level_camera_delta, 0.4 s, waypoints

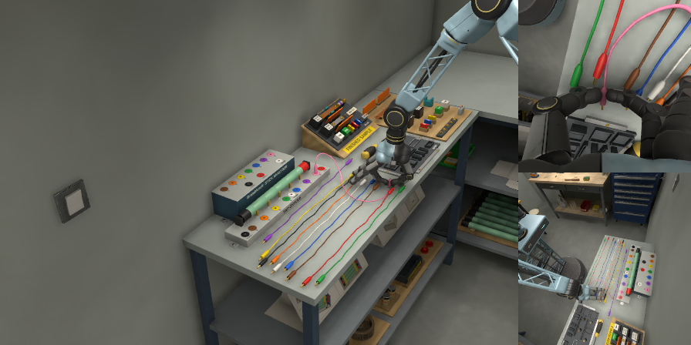R 381 1093 1644, -5 100 2, -96 -6 26, 5, tips 0 -16 158, 30 123 159, 0 12 160, -30 121 161. Base. Camera 1099, -4 52 85, 100 7 0

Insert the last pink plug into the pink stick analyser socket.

R500473500500500500495t500505498i500494505m500493497r500499501 B500500500
